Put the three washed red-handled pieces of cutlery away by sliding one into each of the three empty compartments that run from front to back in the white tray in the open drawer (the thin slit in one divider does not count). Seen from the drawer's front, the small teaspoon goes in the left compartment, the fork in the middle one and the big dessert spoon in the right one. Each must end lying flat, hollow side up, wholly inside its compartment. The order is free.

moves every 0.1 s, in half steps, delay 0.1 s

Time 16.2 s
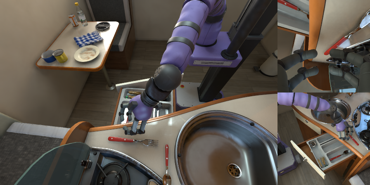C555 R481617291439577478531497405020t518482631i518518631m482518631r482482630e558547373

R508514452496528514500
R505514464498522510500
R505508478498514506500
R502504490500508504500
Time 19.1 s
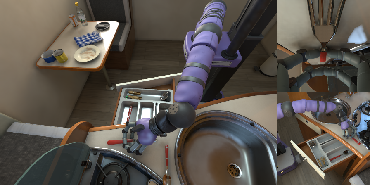C555 R481626281428569490511497401010t519487630i518513630m482505629r482494629e561572363

R504466506500502506500t499512492i500482489m500484489r500516489
R504460506500502508500t499508495i500487493m500489493r500511493
R502466508500500506500t499507496i500489495m500491495r500509495
R502472508500500504500
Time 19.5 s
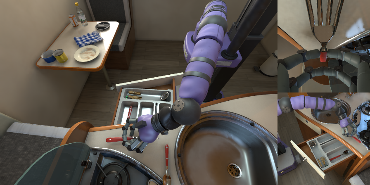C555 R481618283425565490511497401010t518487630i518513630m482505629r482494629e563564363

R500480504500500504500
R500492500
hold
hold
R502498510502496500500
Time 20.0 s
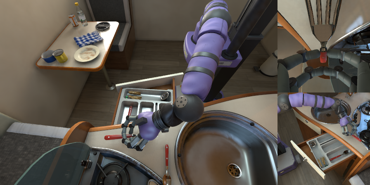C555 R481616283424564490511497401010t518487630i518513630m482505629r482494630e564561364

R505496524502490500500e503436524
R511492542500480500500e507400540
R512492556500472500500
R514492569502468500500t501508494i500487493m500489493r500512492
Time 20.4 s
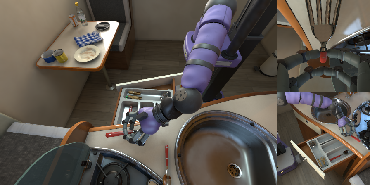C555 R483615290425564482522498402010t518487630i518513630m482505629r482494630e566542372

R515494575504466500500t501510493i500485491m500486491r500514490
R517496575504464498500t500512492i500483490m500484489r500516489
R520500571504464496500t500513491i500480488m500482487r500518487
R522506563506466492500t500515490i500478486m500480485r500520485
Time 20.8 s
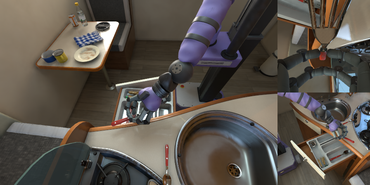C555 R486613305432564464547500412010t518487630i518513630m482505629r482494630e572525382

R522510555508468488500t500515489i500477485r500521484
R518512549508468488500e456466563
R518514545510470488500e427472582
R519512543510472490500e411480595
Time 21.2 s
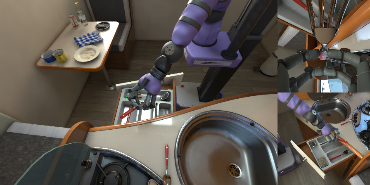C555 R491615316448571453567500426010t519487630i518513630m482505629r482494629e565518395

R521512541510470490500e406492603
R519510541510470490500e408504601
R523514541512468490500e408516601
R521514541514466490500e413530597
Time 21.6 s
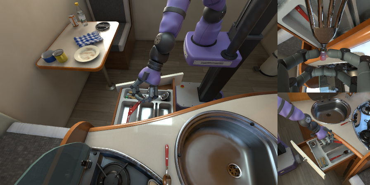C555 R496618324464578449582501442010t519487630i518513630m482505629r482494629e546518416

R517518533514466490500e419544583
R513522520516466491500
R508528506518468493500i501478486r500520485
R504534498518468493500t500511492i501483491m500485490r500515490
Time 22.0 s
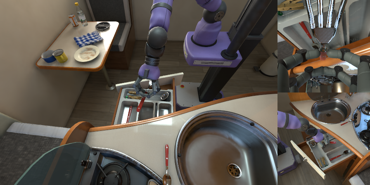C555 R500623331481586452593500464010t519487630i518513630m482505629r482494629e531529430

R504538494518468495500t500507495i501489495m500490494r500510494
R502538494520470495500i501490495m500491494
R504540492520472497500i501490495
R502546488516478499500i501490495
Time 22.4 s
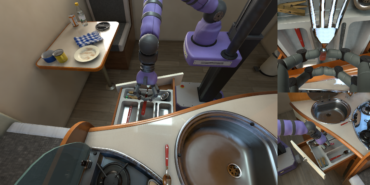C555 R501631330495593463599500487010t519487630i518513630m482505629r482494630e522542426

R501554482512486500500
R499556476510494500500
R497548472506498500500
R497538470504500500500
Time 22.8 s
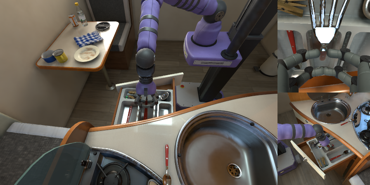C555 R501643326499596471600500496010t519487630i518513630m482505629r482494630e520551417

R497526470504500500500
R497516472
R499508480i501490495
R498504488t500505497i501493498m500494497r500506497
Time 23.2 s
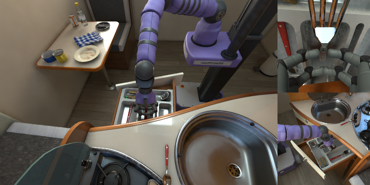C555 R500649320500596473600499496010t519487630i518513630m482505629r482494630e520556410

Rt500501499i500498499m500498499r500502499
Rt500499500i500501500m500501500r500499500
Rt500499500
Rt500498499i500501499m500502499r500498499
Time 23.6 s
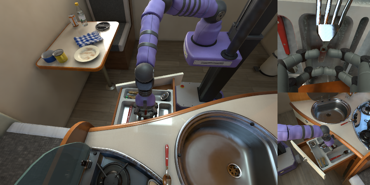C555 R500649319499596473600500496013t519486630i518515631m482507630r482493630e521557410

R500500500t500497499i500502499m500502499r500498499
Rt500493500i500507500m500509500r500491500
Rt500496501i500506500m500511501r500490501
Rt500499501i500502500r500491501
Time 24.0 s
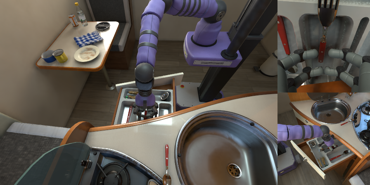C555 R500649319499596473600500496023t519480630i518519630m482512629r482488630e521557410

Rm500505501
hold
hold
hold
hold
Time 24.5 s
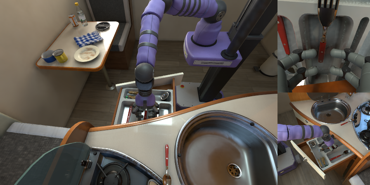C555 R500649319499596473600500496023t519481631i518520630m482519630r482481631e520557410

R502492508t500497500i500503500m500504500r500496500
R503484520502502500500t500496500i500504500
R507480540500506500500m500504500
R508482556500510502500
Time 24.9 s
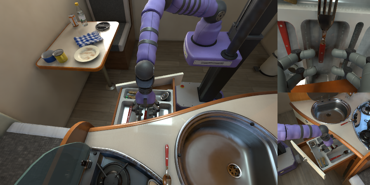C555 R501646323499596473600500494029t519477631i518523630m482522630r482477631e521552414

R508490568500512502500e502456554
R510498566500514500500
R506508548500510498500
R503516528500506500500t500505500i500497500m500497500r500503500
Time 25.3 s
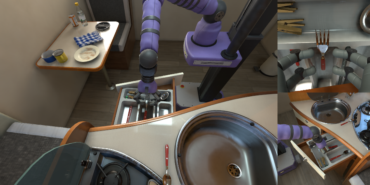C555 R502646336495596473599501485030t519477631i518523630m482523631r482477631e521544423

R502518512t500507500i500495500m500495500r500505500
R500512504m500495500r500505500
R500508500i500495500m500495500r500505500
Rt500499500i500498500m500495500r500505500
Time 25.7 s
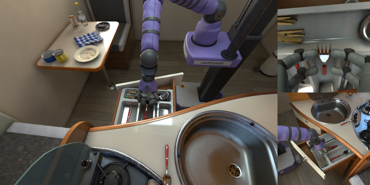C555 R502649338495596473599501484020t519483631i518519630m482518630r482482631e521545424

Rt500496500i500501500m500495500r500505500
Ri500501500m500495500r500505500
Rm500495500r500505500
Rm500495500r500505500
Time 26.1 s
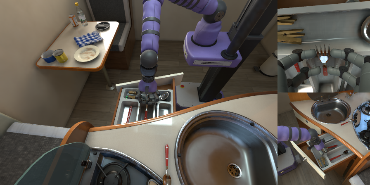C555 R502649338495596474599501484024t519479631i518519631m482512631r482488631e521545423

Rm500495500r500505500
Rm500495500r500505500
Rm500495500r500505500
Rt500508498i500492497m500493496r500507496
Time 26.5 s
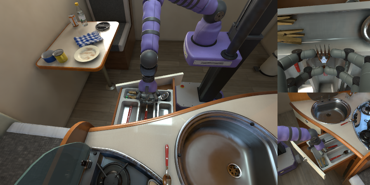C555 R502649338495596473599501484024t519479631i518519631m482507631r482493631e521545423

Rt500504500i500498500m500498500r500502500
Rm500498499r500502499
R500496498498500498500t500507497i500490496m500490494r500511494
R500494494498498498500t500513492i500481489m500481486r500519486
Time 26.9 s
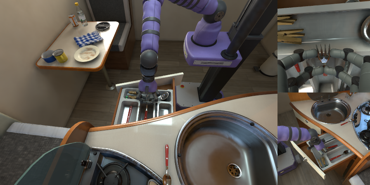C555 R502649337496596473599500484019t519483631i518518631m482506631r482494631e521545424

R497496480500496500500t500516489i500476484m500477481r500523481
R495496466500496500500t499515491m500477482
R494498456t499516491i500476485m500477483r500523483
R494500456i500476484
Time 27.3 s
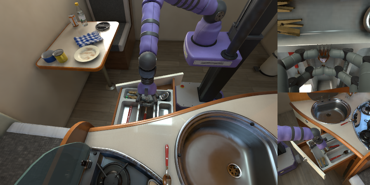C555 R501648331497596473599499486016t518485629i518517630m482505630r482495630e520548420

R494502456500498500500
R493504460500496500500
R495502468
R499502478t500513493i500478486m500480486r500520485
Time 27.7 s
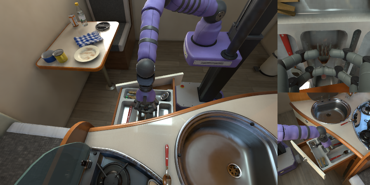C555 R500649322498596473599499488016t518485630i518517631m482505630r482495630e521554413

R498500488t500506498i500490496m500491495r500510495
R498500496500498500500t500499500i500500501m500499500r500501500
R500498500i500501500m500501500r500499500
Rt500498499i500502499m500501499r500499499
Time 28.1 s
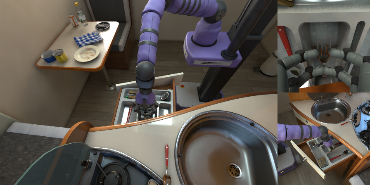C555 R500649321498596473599499489019t518483630i518519632m482507631r482494632e521555411

Rt500498499i500502499m500501499r500498499
Rt500496499i500504499m500504499r500496499
Rt500491502i500509500m500515500r500485500
Rt500494501i500506500r500485500
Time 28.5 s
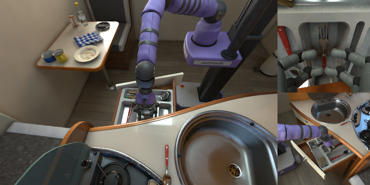C555 R500649321498596473599499489029t518478630i518523631m482512630r482488630e521555411

Rt500498500i500502500
Rt500501500i500498500m500505500
Ri500497500
hold
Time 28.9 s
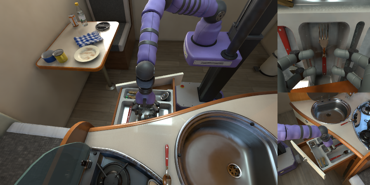C555 R500649321498596473599499489032t518476631i518524631m482523630r482477631e521555411

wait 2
R500490502498500500500t500505500i500495500m500496500r500504500
R502478506496500502500m500495500r500505500
R506458508494500502500t500502500i500498500m500498500r500502500
R510438508492500500500t500503498i500494497m500494497r500506497
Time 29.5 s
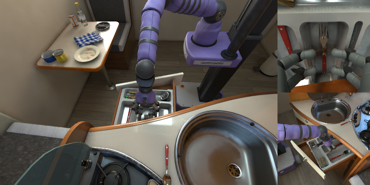C555 R500646322497596471599500489023t518481631i518520631m482520630r482480631e521551414

R520422505488502500500t501500500i500498500m500498500r500501500
R528416497486502502500t500501499i500496499m500496499r500504499
R533418485486500502500t500505497i500490496m500491496r500510496e517456527
R531428471486500502500t500501501i500501501m500501501r500499501e516468513
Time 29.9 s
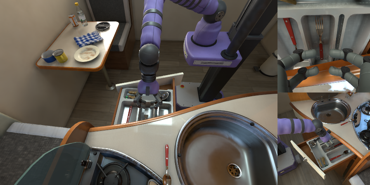C555 R505628321496592462599500488018t518482630i518516630m482516629r482484629e525540421

R528448449488502500500e513488482
R527468425492500500500t500498502
R521484409492500500500
R517490405492500500500i500501500
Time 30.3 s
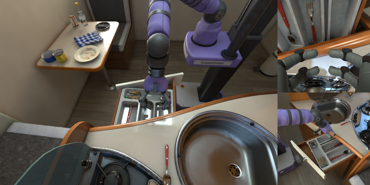C555 R511618308496589455599499488018t518483631i518517631m482517630r482483630e528540413

R517492405494502502500
R517496405494502502500
R519502413492500502500
R515508422492500502500
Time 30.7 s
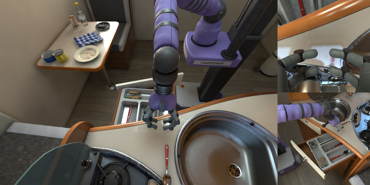C555 R514617287495587451599499487019t518482631i518518631m482517630r482482631e532548397

R512514432492502502500
R512516440492502502500
R507512458494500500500
R505508474496500500500
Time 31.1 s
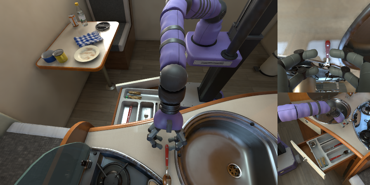C555 R517620273494584446599499487019t518482631i518518631m482517630r482482631e536556386

R502504488
hold
hold
hold
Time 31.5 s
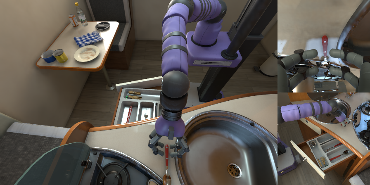C555 R518621270494584445599498487019t518482631i518518631m482517630r482482631e537557385

hold
R502506500
R504512498
R506522496500498500500
R506526496t500503500i500497500m500497500r500503500
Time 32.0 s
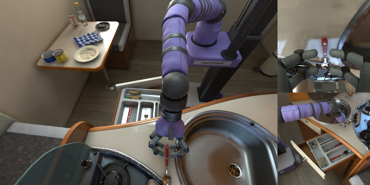C555 R518624270494584445599498487019t518482631i518518631m482517630r482482631e537558385

R504524498t500505500i500495500m500495500r500505500
R502514498t500505500i500495500r500505500
R500506498t500504500i500495500m500495500r500505500
Rt500503500i500495500m500495500r500505500
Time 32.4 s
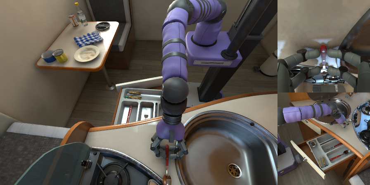C555 R519627269494584445599499488009t518488630i518513630m482512630r482487631e537559384

R500504500t500500501i500500501m500495500r500505500
Rt500497500i500501500m500495500r500505500
Rm500495500r500505500
Rt500501499i500497498m500498498r500502498
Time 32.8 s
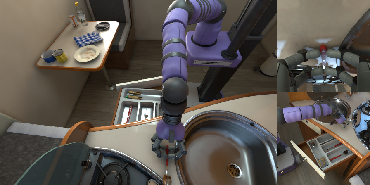C555 R519627269495584445599498488009t518487630i518512630m482507631r482493631e537559384

Rt500506498i500491496m500493495r500507495
Rt500510495i500486492m500488491r500512491
Rt500509495i500485492m500488491r500513491
Rt500510495m500487492
R500502500r500513492
R500494502i500485491
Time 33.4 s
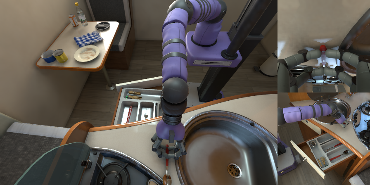C555 R519627269495584445599498488005t518489630i518511630m482506629r482494629e537559384

R500482506496500502500i500484491
R500464510492500502500t500508495i500486492m500489493r500511493
R500452512492500502500t500505497i500491495m500494496r500507496
R502460510494500500500t500504497i500492496m500495497r500505497e491476524
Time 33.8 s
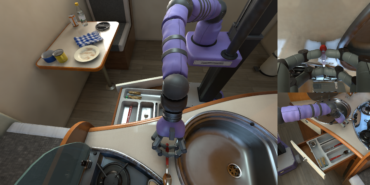C555 R519622271494582443599499488005t518489630i518511630m482506629r482494629e536554388

R502472506496500500500e493486518
R500486504e498492510
Ri500493496e498500504
hold
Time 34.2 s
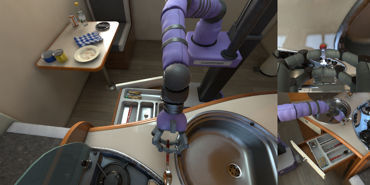C555 R519617272494580441599499488005t518489630i518510630m482506629r482494629e535552390

hold
R504496514
R505492534500498500500
R504486562500496500500
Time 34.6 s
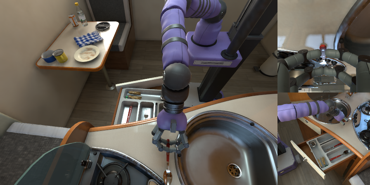C555 R519616274494580441599499488005t518489630i518510630m482506629r482494629e534549394

R505482584500494502500
R509480598500492502500t500505497i500492496m500494497r500506497
R510480602502492500500i500493496m500495497r500505497
R510484602504492500500i500491495m500494496r500507496
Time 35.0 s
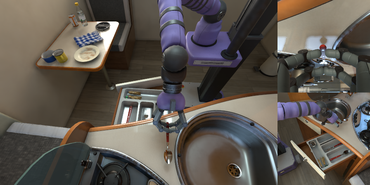C555 R521613293495580440600500492005t518489630i518510631m482506629r482494629e531536412

R510490604506492500500t500506496i500490494m500492495r500508495
R510498606510494498500t500507495i500488493m500491494r500510494
R510504606514494498500t500509495i500487492m500489493r500511493
R510508606514494498500t500509494i500486491m500488492r500512492
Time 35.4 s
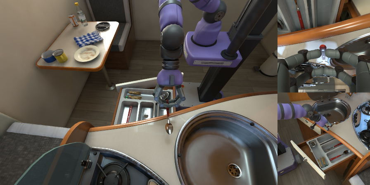C555 R523611316498583444600500497005t518489630i518510630m482506629r482494629e531528430

R510512604514494498500t500510494i500485491m500487492r500513492
R509524588518494499500e500494552
R508540566522494501500e495504520
R503562534524496501500e489514478
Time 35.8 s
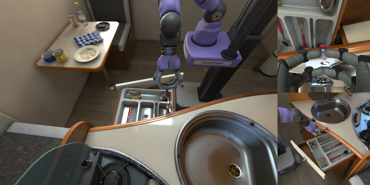C555 R525616337500589455600500501005t518489630i518510631m482505629r482494629e532525441

R500580506524496499500t501507495i500489493m500492495r500508495
R499584482522498501500t501504497i500493496m500496498r500505498
R497576468514500500500
R496564456504500500500t500505497i500491495m500494497r500506497
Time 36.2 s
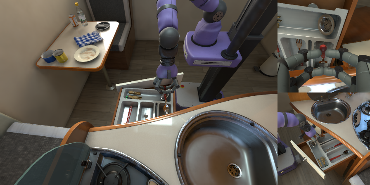C555 R525633338501595470600500504005t519489630i518510631m482506629r482494630e528533427

R492556452498500500500t500504497i500493496m500495497r500505497
R494544452496500502500t500506497i500491495m500494497r500507496
R496534456496500502500t500507496i500490494m500492495r500508495
R497524462t499506497i500491495m500494497r500507496
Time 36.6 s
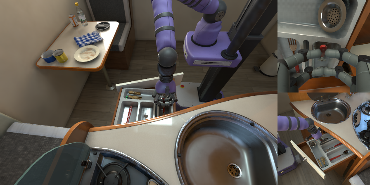C555 R524645328501595469600500504005t519489631i518510631m482506629r482494630e525542417

R497518468t499504497i500493496m500495497r500505497
R497510476
R498508486t500503498i500495497m500496498r500504498
R500502494t500501499i500498499m500499499r500501499
